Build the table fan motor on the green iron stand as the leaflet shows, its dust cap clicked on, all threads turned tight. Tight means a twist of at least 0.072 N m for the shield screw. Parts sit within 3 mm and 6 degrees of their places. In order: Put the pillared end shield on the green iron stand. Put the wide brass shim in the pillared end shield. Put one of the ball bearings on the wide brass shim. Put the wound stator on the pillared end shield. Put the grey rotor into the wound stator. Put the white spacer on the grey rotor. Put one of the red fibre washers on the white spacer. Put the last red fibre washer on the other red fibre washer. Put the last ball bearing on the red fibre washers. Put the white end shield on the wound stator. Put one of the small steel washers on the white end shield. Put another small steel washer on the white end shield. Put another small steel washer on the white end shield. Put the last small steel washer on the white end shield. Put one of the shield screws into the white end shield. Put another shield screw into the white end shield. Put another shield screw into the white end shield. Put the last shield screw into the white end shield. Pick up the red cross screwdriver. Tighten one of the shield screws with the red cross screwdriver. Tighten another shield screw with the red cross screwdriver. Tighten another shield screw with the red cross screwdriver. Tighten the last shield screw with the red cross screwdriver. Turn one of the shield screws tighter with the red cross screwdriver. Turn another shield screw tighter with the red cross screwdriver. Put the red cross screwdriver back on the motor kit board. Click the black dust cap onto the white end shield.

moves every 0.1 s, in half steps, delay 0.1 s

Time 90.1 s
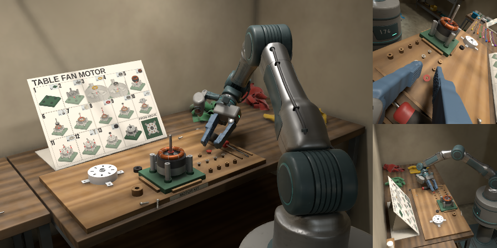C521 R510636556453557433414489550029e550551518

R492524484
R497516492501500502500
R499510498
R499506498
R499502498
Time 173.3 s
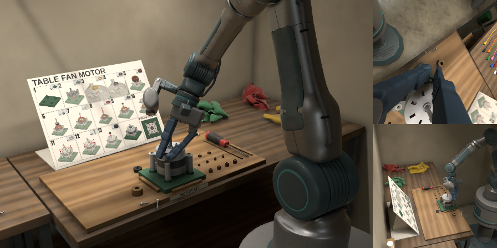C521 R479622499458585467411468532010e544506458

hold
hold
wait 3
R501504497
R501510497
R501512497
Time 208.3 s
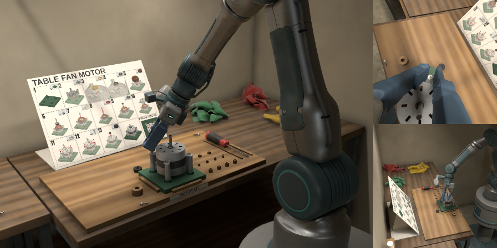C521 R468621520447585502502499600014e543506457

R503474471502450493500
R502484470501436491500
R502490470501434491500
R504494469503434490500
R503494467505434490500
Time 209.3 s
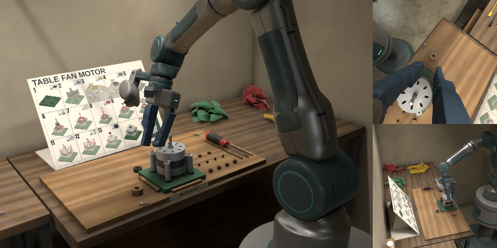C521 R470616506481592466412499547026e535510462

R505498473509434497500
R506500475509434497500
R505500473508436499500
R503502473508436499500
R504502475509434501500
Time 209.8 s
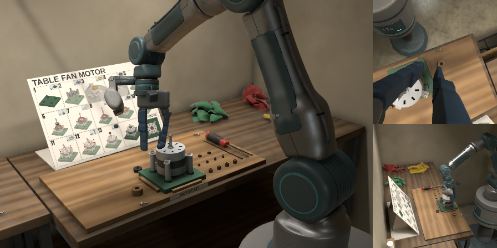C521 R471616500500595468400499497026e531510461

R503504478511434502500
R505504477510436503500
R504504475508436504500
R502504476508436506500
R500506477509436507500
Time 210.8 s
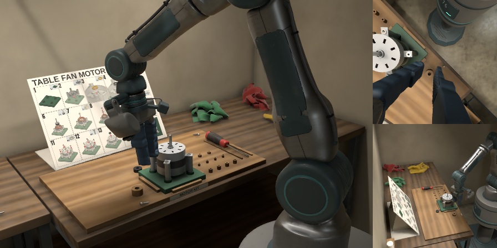C521 R470620488513599494463499407026e531507449

R499514475501434510500
R499516475501434510500
R499520475500436511500
R499526475499436509500
R498536475497436510500
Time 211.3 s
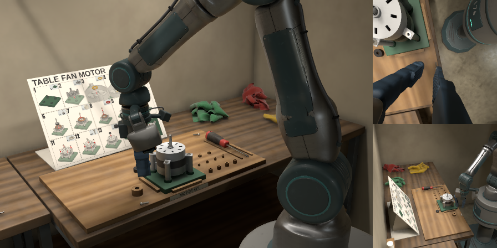C521 R470625482506600501519500402026e535506445

R498544475497438510500
R500550481496454508500
R502546487498472505500
R502530495499488503500
R501508497
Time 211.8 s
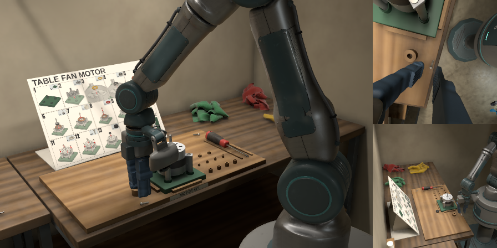C521 R469637478500600500556500417026e532507446

hold
R502496499500500500500
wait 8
R503498501
hold
hold
hold
R506506511500502500488
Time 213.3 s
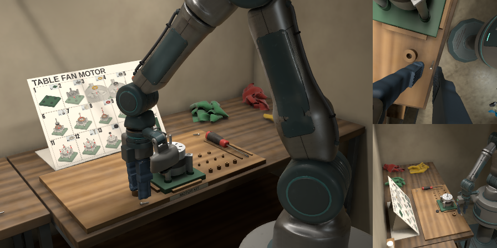C521 R469637478500600500557500418026e531507446

R510512522502504499500
R511518530502506499500
R510516528
R507514519
R505512507501502502500
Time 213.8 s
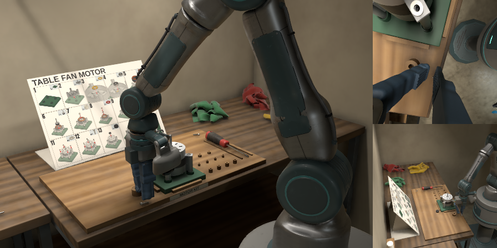C521 R471642484500600500554500416014e528508450

R503510501
R502506499
R502502499
hold
hold
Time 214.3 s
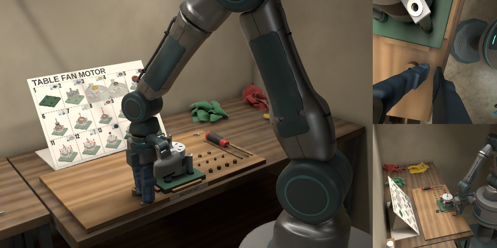C521 R471643484500600500553500415014e527509451

R494500494500498500500
R486500490
R478502485500496500500
R474502482500494500500
R468502477
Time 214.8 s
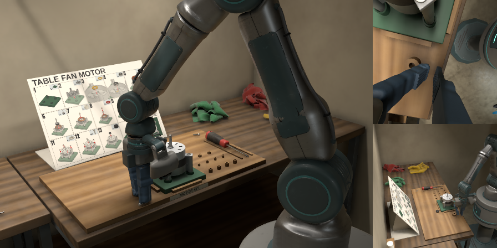C521 R468643482500600500555500417014e526509450

R466504476500498500500
R465502474
R465502472500502500500
R469504473501516502500
R474502475501536502500
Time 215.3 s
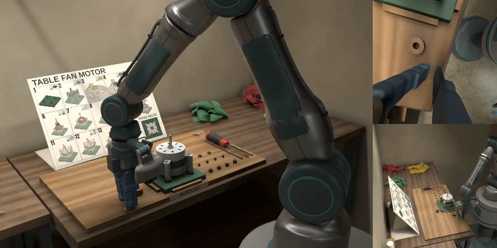C521 R460643476501600501556500417014e521511449

R481502477499558503500
R486502479498576501500
R489502481498584501500
R488502483501584502500
R486502486501584502500
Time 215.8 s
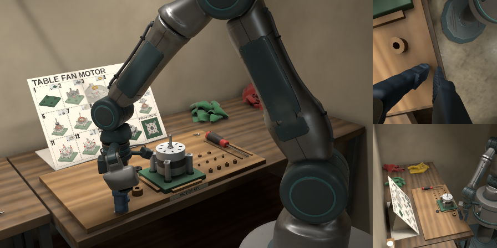C521 R455643471500600500494500400014e519512447

R485502488501584502500
R482502492498584501500
R481502494498584501500
R480502499499584503500
R479502501501586502500
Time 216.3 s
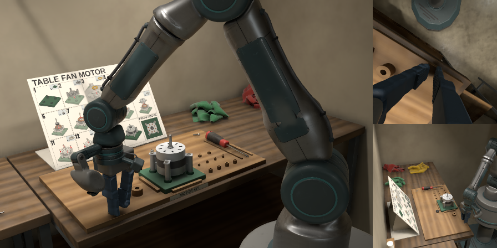C521 R452643469501600500429500430014e516513446

R481502505501586502500
R483502506501584502500
R484502510501584502500
R486502514501584502500
R489502517501584502500
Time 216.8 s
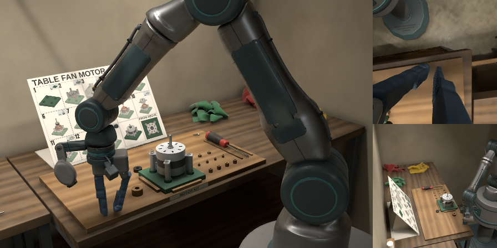C521 R447643469501600500401501489014e514514447

R490502519501584502500
R494502519501584502500
R497502520500584500500
R501502521500584500500
R501502521500586500500
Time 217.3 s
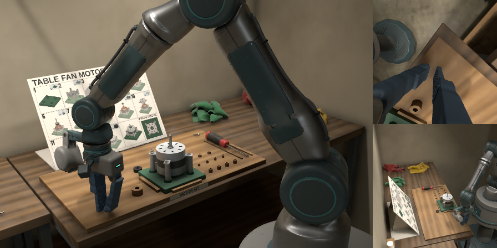C521 R444643473500600500419500559014e512515449

R506502521500586500500
R510502522500584500500
R516502520502584499500
R519502519502582499500
R530502513502566499500
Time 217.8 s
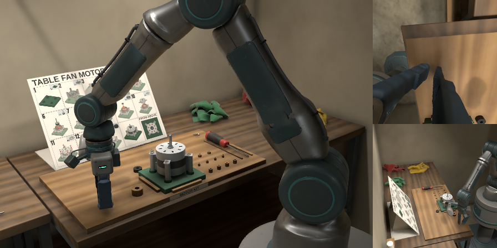C521 R445643478499600500480500598014e512516451

R539502507500548500500
R547502500499526498500
R546502498499510498500
R535502496
hold
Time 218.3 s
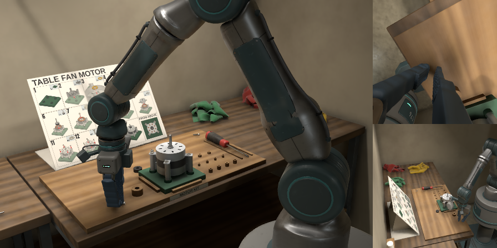C521 R453643479499600500510500600014e516513451

hold
hold
hold
hold
hold
R523502498
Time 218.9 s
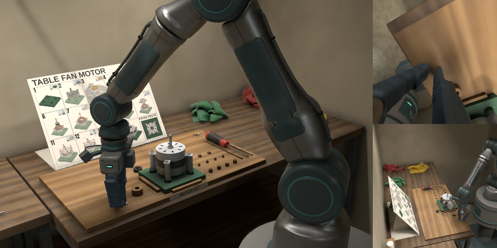C521 R453643479500600500510500600014e517513450

R538502495500496500500
R550502493499482498500
R550504491499462498500
R543504491499440498500
R539504490499426498500
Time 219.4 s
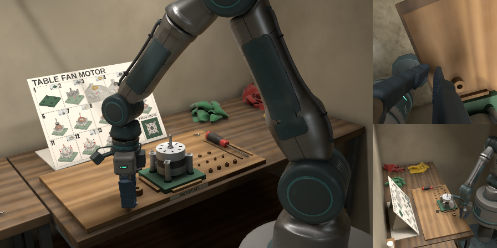C521 R461643478499600501493499600014e522511449

R537504495499426498500
R534504500499436498500
R531504504499458498500
R524504506499478498500
R517504505499490498500
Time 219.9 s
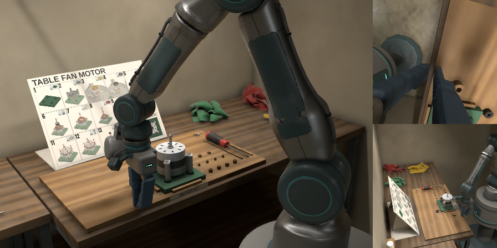C521 R467643477499600500446499584014e526509448

hold
hold
hold
hold
R509492501500488500500
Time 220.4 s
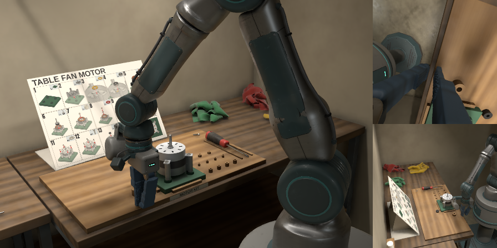C521 R468643478499600500443500582014e526509448

R509484501499472498512
R509482501499454498500
R507488502499440498500
R509492501499432498500
R509494501499432498500
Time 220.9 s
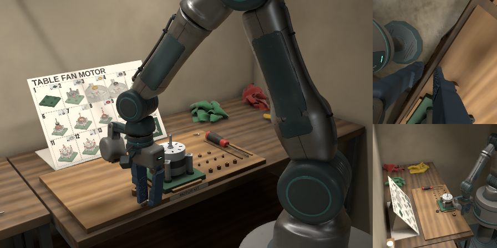C521 R470641478501600500419501558026e528508448

R507494502499432498500
R507494502499432498500
R507494502501432497500
R509494501501432497500
R509496501501432497500
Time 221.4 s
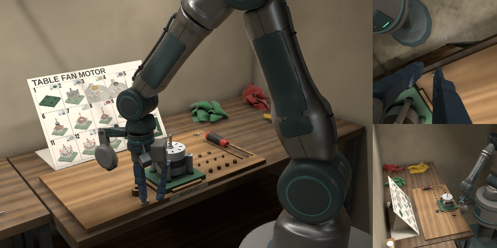C521 R471640479503600501400503502026e529508447

R507496502499432498500
R507496502501432497500
R508496504501432497500
R507496502501432497500
R508496504501432497500
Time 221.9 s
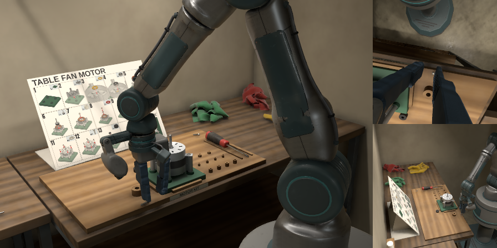C521 R472640479504600503416505445026e530507447

R507496502503432497500
R507498502504432499500
R507498502502432499500
R508498504502432499500
R507498502502432499500
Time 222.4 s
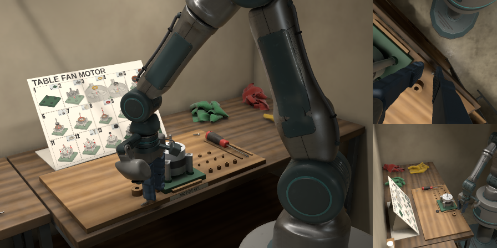C521 R474640480502600507462507408026e531507446

R507498502502432499500
R507500502504432499500
R507502502504432499500
R504502501502432499500
R505504502503432501500
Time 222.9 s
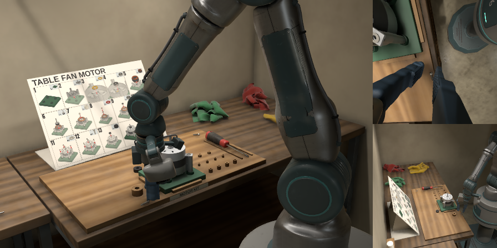C521 R475640481498600509521510403026e533506445

R505512502503438501500
R506522500503448501500
R503526501502468499500
R504524499
R502514499500498500500
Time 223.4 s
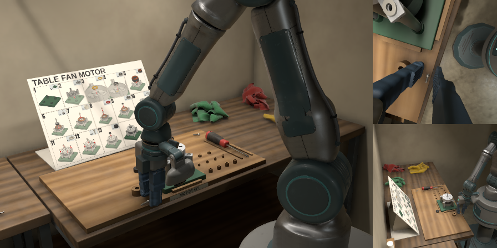C521 R475645481494599509559511420026e533506446

hold
hold
hold
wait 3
R498502501
R494506502
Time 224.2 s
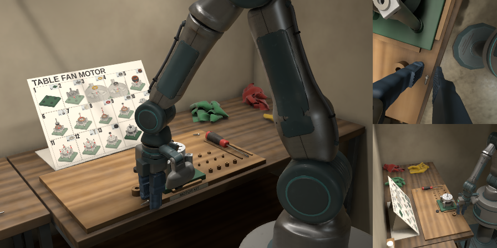C521 R475646481494599509559511420026e531507447

R494504502
hold
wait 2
R502504499
R502506499498500501482
hold
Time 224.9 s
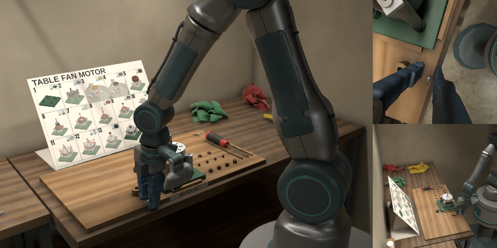C521 R474647482493599509559511420025e530507448

hold
hold
R502498499
R501484504501500497497
R501466510505500490504
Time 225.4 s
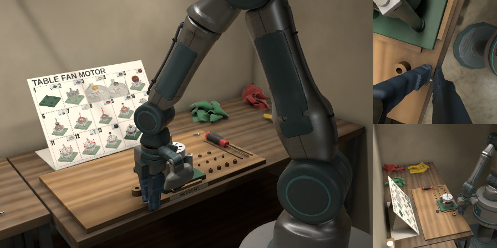C521 R474647482494599509559511420008e530507448

R504454530513502472500
R503454556525502457500
R507464572533504444500
R506472575534504441500
R505488562530504447500
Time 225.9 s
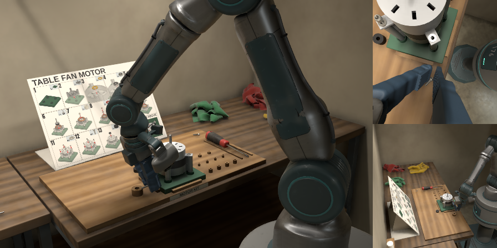C521 R475638495530592526560503420008e519512450

R504500547524502460500
R505504526515500476500
R504500511
hold
hold
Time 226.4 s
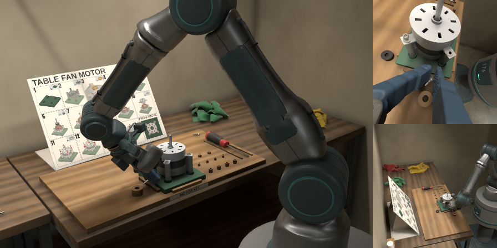C521 R475638501547581535560500420008e508519453

hold
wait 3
R498484494499500503500
R490474484494500508500
R469474462485500522500
R449486440474500535500
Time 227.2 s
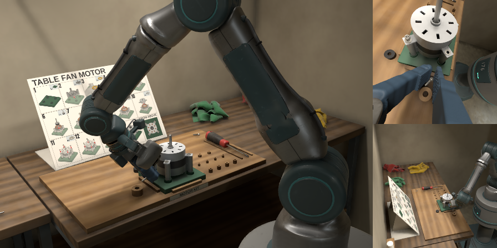C521 R474635499544583533560500420008e510517452

R432500422467500544500
R425512414464500547500
R428522418466500546500
R436528429470500541500
R458530454479500529500
